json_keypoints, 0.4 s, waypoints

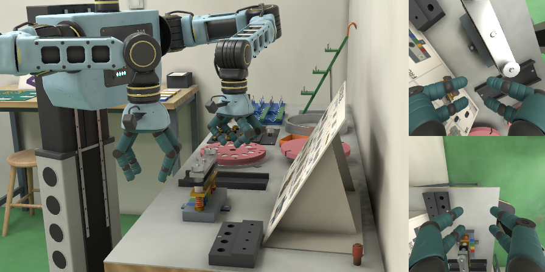R 404 -300 991, 0 0 -100, -94 -35 0, 45, tips 19 -31 131, 19 30 131, -19 30 131, -19 -30 131. L 408 18 953, 1 -1 -100, -98 20 -1, 26, tips 19 21 109, 19 -21 109, -19 -21 109, -19 21 109. Base. Camera 1009 -1029 1302, -53 81 -25, 84 54 -4
{"right": {"points": [403.5, -300.1, 1111.2, 434.2, -288.7, 991.3, 373.5, -311.1, 991.1], "thumb": [18.5, -30.7, 131.4], "index": [18.6, 30.3, 131.1], "middle": [-18.6, 30.2, 130.7], "ring": [-18.6, -29.8, 130.8]}, "left": {"points": [407.4, 18.6, 1073.2, 385.7, 22.4, 953.0, 430.5, 13.2, 953.4], "thumb": [18.7, 21.0, 108.9], "index": [18.6, -20.9, 108.6], "middle": [-18.6, -20.6, 108.6], "ring": [-18.6, 20.7, 108.7]}, "base": [0.0, 0.0, 0.000]}

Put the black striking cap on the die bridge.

{"right": {"points": [403.2, -300.3, 1111.1, 433.9, -289.0, 991.3, 373.2, -311.5, 991.0], "thumb": [18.5, -30.6, 131.4], "index": [18.6, 30.6, 131.2], "middle": [-18.6, 30.6, 130.8], "ring": [-18.6, -29.9, 130.8]}, "left": {"points": [409.8, 149.2, 1069.1, 389.2, 140.8, 949.1, 430.7, 158.7, 949.2], "thumb": [18.7, 20.5, 108.5], "index": [18.6, -20.6, 108.2], "middle": [-18.6, -21.1, 108.5], "ring": [-18.6, 21.2, 108.6]}, "base": [-0.1, -0.2, 0.000]}
